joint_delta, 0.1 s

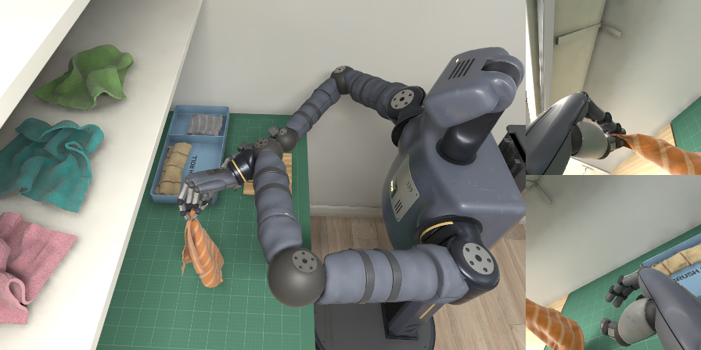R joints 48 61 -72 117 -6 -24 152, 558 -122 961, 32 89 -34, 94 -34 0, 24, tips 15 28 124, 23 66 125, 6 66 125, -10 41 65, -21 39 60. L joints 106 15 -100 99 35 -109 76, 614 94 1129, 38 56 -73, -86 -7 -50, 0, tips 14 -39 125, 24 -47 125, 7 -49 125, -10 -43 56, -22 -42 51. Torso joints 680. Base. Camera 425 547 1840, 3 -63 -78, -100 -5 0

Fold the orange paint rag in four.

R500500500500500500500501t500500500i500500500m500499500r500500500l501500500 Lt503482494i497506497m499506497r500500500l500500500 B500500500
